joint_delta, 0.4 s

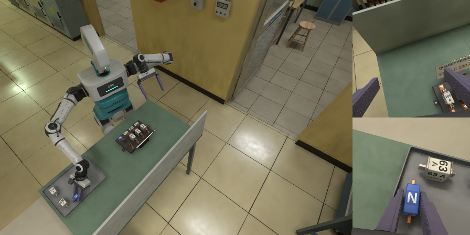R joints 93 50 -117 64 -115 67 96, 593 -578 26, 20 -55 -81, -94 -34 0, 31. L joints 116 50 -66 123 -89 106 71, 433 201 372, 61 0 -79, 0 -100 0, 128. Torso joints 399. Base. Camera 1267 -316 1358, -46 40 -79, 64 77 2

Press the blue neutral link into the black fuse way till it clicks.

R502501500503500503500469 B500500500
